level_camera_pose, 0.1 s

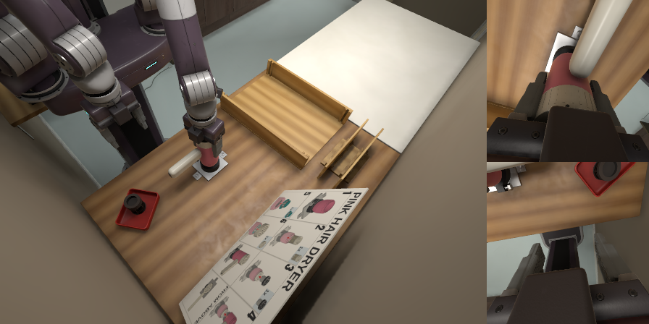R -264 498 362, 0 100 0, -68 0 -73, 72. L -76 587 384, 0 100 0, -85 0 53, 58. Base. Camera 1551, 4 87 50, 100 -5 0
R434624341500600500432500427072 L481647346500600500415500553058 B500500500

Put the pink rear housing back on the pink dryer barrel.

R434625340499600500432500427072 L481650346500600501415500553048
